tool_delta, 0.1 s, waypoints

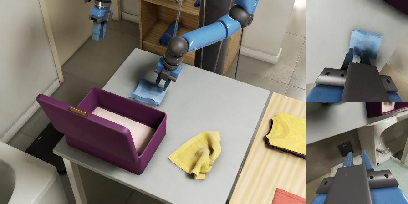R -231 1013 1298, -19 93 -33, -46 -38 -80, 28. L 32 1150 1145, -26 97 5, -90 -26 35, 26. Base. Camera 1225, 0 74 67, 100 0 0

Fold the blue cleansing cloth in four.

R501500500501499500500 L500489505493501499500 B500500500
